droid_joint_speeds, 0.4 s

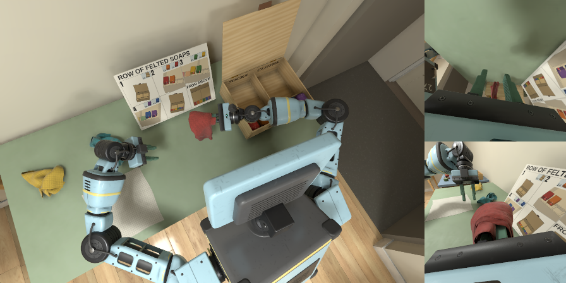R joints 140 46 -113 113 -9 0 92, 565 -34 1019, 42 87 -24, 90 -37 23, 4. L joints 111 48 -65 87 -64 90 -62, 543 204 958, -14 -59 -79, 97 -23 0, 36. Torso joints 338. Base. Camera 268 181 1868, 21 -23 -95, -49 -87 10

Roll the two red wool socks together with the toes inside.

[-0.15, 0.02, 0.14, -0.03, 0.34, 0.00, 0.29, 0.95, 0.00, 0.00, 0.00, 0.00, 0.00, 0.00, 0.00, 0.68, 0.000, 0.000, 0.000, 0.000]
